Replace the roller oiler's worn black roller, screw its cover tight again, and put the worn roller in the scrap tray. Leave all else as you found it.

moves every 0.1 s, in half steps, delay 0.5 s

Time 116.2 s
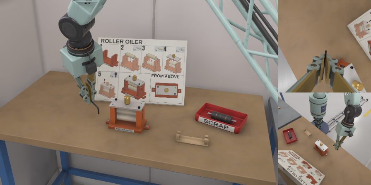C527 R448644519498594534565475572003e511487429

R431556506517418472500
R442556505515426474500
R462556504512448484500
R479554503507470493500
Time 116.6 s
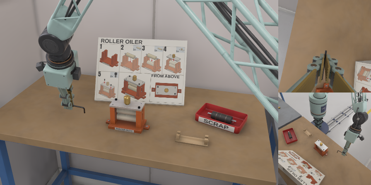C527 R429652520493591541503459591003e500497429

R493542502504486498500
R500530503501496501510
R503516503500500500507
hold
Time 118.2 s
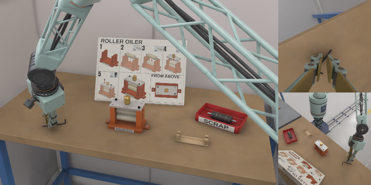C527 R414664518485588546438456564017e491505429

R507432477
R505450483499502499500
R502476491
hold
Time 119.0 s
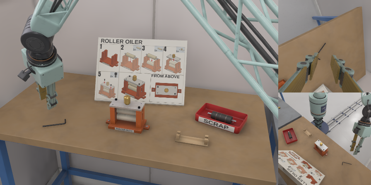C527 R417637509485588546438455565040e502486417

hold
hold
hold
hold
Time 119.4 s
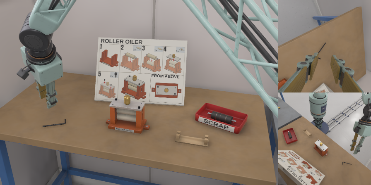C527 R417637509485588546438456565040e502486417

hold
hold
hold
hold
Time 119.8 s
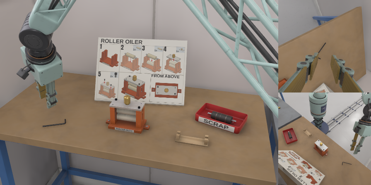C527 R417637509485588546438456565040e502486417

hold
hold
hold
hold
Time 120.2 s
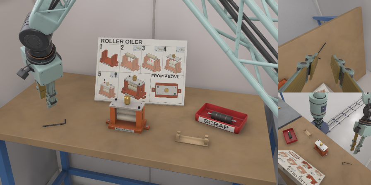C527 R417637509485588546438456565040e502486417

done
